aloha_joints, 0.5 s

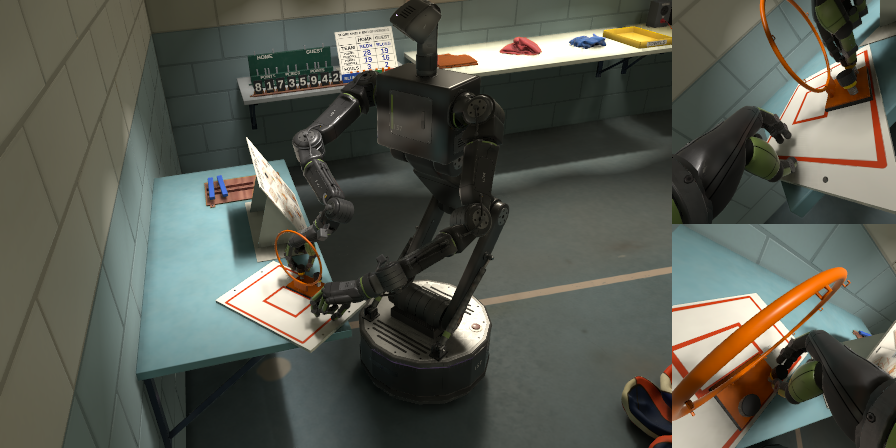R joints 72 1 -98 65 43 -99 131, 552 -45 769, 9 -4 -99, 48 -87 8, 24, tips 15 29 124, 24 68 126, 7 68 125, -9 40 63, -21 39 57. L joints 39 21 -31 54 88 -45 -67, 631 138 738, 26 -32 -91, -57 71 -41, 29, tips 15 -25 124, 24 -69 125, 6 -70 125, -10 -40 66, -22 -39 59. Torso joints 381. Base. Camera 1428 1037 1724, -59 -62 -51, -70 71 -6
[0.687, 0.367, -0.538, 0.949, 1.541, -0.784, -1.168, 0.31, 0.015, -0.025, 0.124, 0.024, -0.069, 0.125, 0.006, -0.070, 0.125, -0.010, -0.040, 0.066, -0.022, -0.039, 0.059, 1.252, 0.016, -1.716, 1.126, 0.742, -1.729, 2.281, 0.25, 0.015, 0.029, 0.124, 0.024, 0.068, 0.126, 0.007, 0.068, 0.125, -0.009, 0.040, 0.063, -0.021, 0.039, 0.057, 0.381, 0.000, 0.000, 0.000]

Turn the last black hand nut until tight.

[0.680, 0.360, -0.533, 0.928, 1.550, -0.783, -1.195, 0.44, 0.014, -0.012, 0.125, 0.024, -0.069, 0.125, 0.006, -0.070, 0.125, -0.010, -0.040, 0.066, -0.021, -0.039, 0.060, 1.324, 0.192, -1.848, 1.424, 0.638, -1.457, 1.983, 0.29, 0.015, 0.026, 0.124, 0.024, 0.068, 0.126, 0.006, 0.068, 0.125, -0.010, 0.040, 0.065, -0.021, 0.039, 0.059, 0.381, 0.000, 0.000, 0.000]
